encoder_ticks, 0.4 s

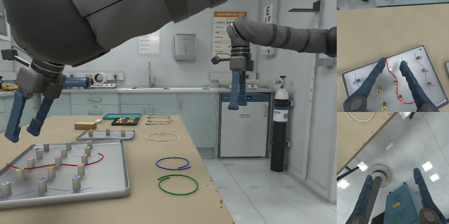R joints 76 35 -76 96 120 -120 77, 545 -157 930, 0 0 -100, 39 -92 0, 124. L joints 57 46 -50 74 70 -96 -96, 700 476 894, 39 27 -88, 58 -82 0, 45. Camera 36 561 1022, 77 -62 -14, -62 -78 0
2909,2446,1184,3144,3409,688,2924,124,2697,2569,1480,2891,2850,953,952,45

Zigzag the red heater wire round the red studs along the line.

2909,2445,1184,3144,3409,688,2924,124,2784,2552,1483,2933,3122,673,1110,70
